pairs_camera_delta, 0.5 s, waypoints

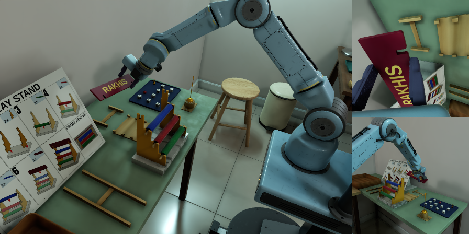R -170 -126 1055, -57 59 58, 71 71 -2, 51. Base. Camera 711, 9 -79 -61

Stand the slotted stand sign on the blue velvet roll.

position x=+99 y=+15 z=-111 rotation rx=+14.8 ry=-16.8 rz=+27.5 grip=-10
